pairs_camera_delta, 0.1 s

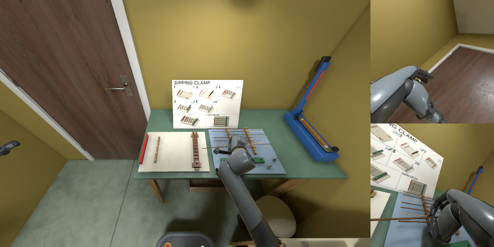R 233 117 674, 0 39 92, 48 -81 34, 0, tips 17 39 107, 24 51 109, 6 44 68, -13 40 60. L -483 41 312, 10 -79 61, 97 22 12, 96, tips 17 13 122, 29 -106 123, 6 -107 125, -18 -107 121. Base. Head 0 46. Camera 648, 0 -69 -73

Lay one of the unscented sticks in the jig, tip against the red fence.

R: position x=-51 y=-7 z=+4 rotation rx=+5.3 ry=-0.6 rz=+0.3 thumb thumb_x=+1 thumb_y=+3 thumb_z=-1 index index_x=+0 index_y=-3 index_z=-2 middle middle_x=+0 middle_y=+0 middle_z=-2 ring ring_x=+0 ring_y=+0 ring_z=-1 | L: position x=+1 y=-1 z=-1 rotation rx=+0.1 ry=+0.0 rz=+0.1 index index_x=+0 index_y=+0 index_z=+0 middle middle_x=+0 middle_y=+0 middle_z=+0 ring ring_x=+0 ring_y=+0 ring_z=+0 | base forward=+0 left=+0 turn_left=+0.0
